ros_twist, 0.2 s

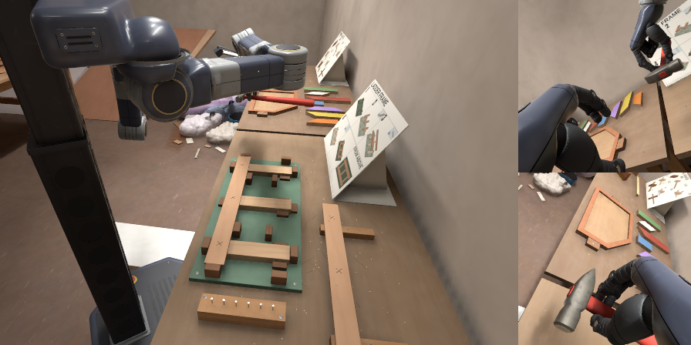R 498 196 192, 0 -1 -100, 71 70 0, 14, tips 15 32 124, 24 61 126, 6 61 125, -10 43 56, -22 42 51. L 369 399 211, 56 -23 -80, -74 30 -60, 57, tips 15 -11 124, 24 -83 126, 6 -83 126, -10 -40 66, -22 -39 59. Base. Camera -30 -783 573, 42 72 -55, 87 -49 3

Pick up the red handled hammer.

right_twist: {linear: {x: 0.002, y: 0.000, z: -0.001}, angular: {x: 0.00, y: 0.00, z: 0.00}}
right_gripper: {position: 0.000}
right_thumb: {thumb_x: 0.000, thumb_y: 0.000, thumb_z: 0.000}
right_index: {index_x: 0.000, index_y: 0.000, index_z: 0.000}
right_middle: {middle_x: 0.000, middle_y: 0.000, middle_z: 0.000}
right_ring: {ring_x: 0.000, ring_y: 0.000, ring_z: 0.000}
right_little: {little_x: 0.000, little_y: 0.000, little_z: 0.000}
left_twist: {linear: {x: 0.002, y: 0.000, z: -0.001}, angular: {x: 0.00, y: 0.00, z: 0.00}}
left_gripper: {position: 0.058}
left_thumb: {thumb_x: 0.000, thumb_y: 0.000, thumb_z: 0.000}
left_index: {index_x: 0.000, index_y: 0.000, index_z: 0.000}
left_middle: {middle_x: 0.000, middle_y: 0.000, middle_z: 0.000}
left_ring: {ring_x: 0.000, ring_y: 0.000, ring_z: 0.000}
left_little: {little_x: 0.000, little_y: 0.000, little_z: 0.000}
cmd_vel: {linear: {x: -0.072, y: 0.006}, angular: {z: -0.23}}
